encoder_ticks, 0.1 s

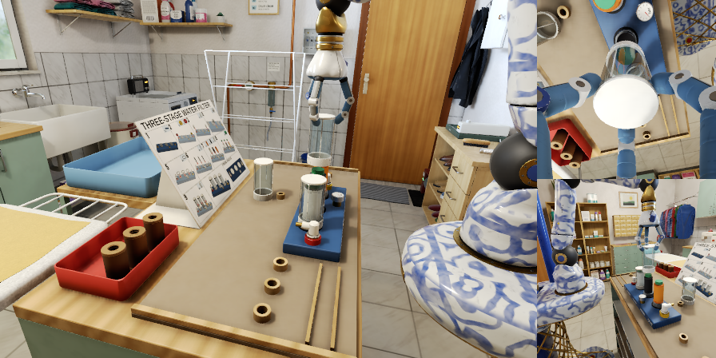R joints 10 7 -12 99 2 74 -155, 433 -138 282, 0 0 -100, -68 74 0, 51, tips 0 -34 146, 29 16 145, -29 17 146. Torso joints 557. Base. Camera 349 614 422, 26 -89 -37, -96 -28 2
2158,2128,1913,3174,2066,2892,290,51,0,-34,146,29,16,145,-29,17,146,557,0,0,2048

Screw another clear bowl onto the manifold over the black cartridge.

2159,2133,1914,3188,2067,2875,289,36,0,-13,138,5,3,135,-4,2,134,557,0,0,2048
